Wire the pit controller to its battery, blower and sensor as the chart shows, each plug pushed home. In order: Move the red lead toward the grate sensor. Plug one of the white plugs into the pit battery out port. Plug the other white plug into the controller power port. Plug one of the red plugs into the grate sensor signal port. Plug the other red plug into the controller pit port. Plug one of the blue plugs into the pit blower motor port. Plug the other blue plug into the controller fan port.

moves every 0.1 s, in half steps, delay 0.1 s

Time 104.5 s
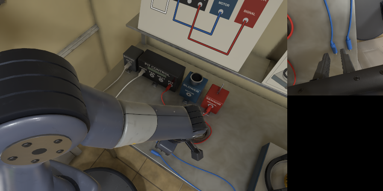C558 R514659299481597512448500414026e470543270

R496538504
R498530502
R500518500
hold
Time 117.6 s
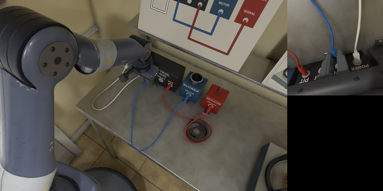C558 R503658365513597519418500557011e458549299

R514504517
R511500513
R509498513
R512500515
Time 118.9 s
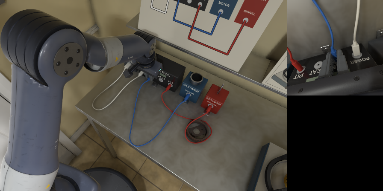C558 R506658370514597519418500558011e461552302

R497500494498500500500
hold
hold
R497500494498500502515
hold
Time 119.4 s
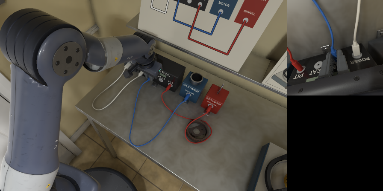C558 R506659370514597519418500558013e461552302

R500498496500500500500
R500498498
hold
hold
R495468494500500500524
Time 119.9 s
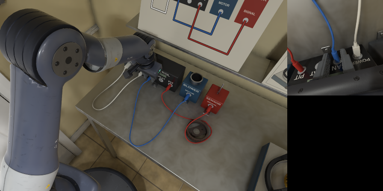C558 R506659370514597519418500558026e461552302

R491436487
R481414472
R471412455
R462418442
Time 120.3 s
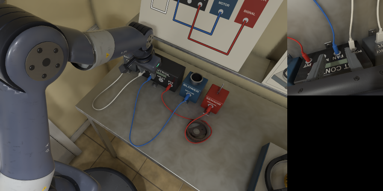C558 R503645365514597519418500558050e456546296

R457430434
R460450442
R469470455
R483488476
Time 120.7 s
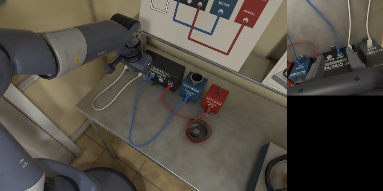C558 R494632353514597520418500558050e446537281

R495496490
hold
hold
hold
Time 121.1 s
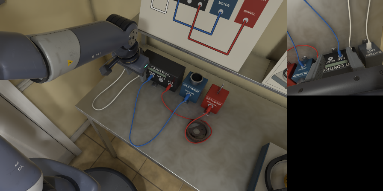C558 R493631351514597519418500558050e444536278

hold
hold
hold
hold
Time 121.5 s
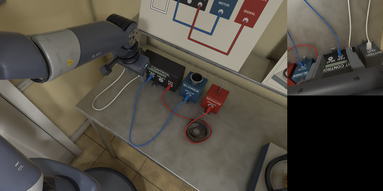C558 R493631351514597519418500558050e444536278

hold
hold
hold
hold
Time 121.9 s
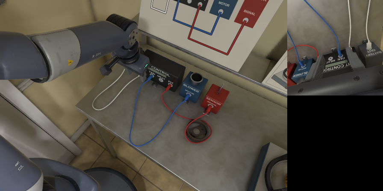C558 R493631351514597519418500558050e444536278

done
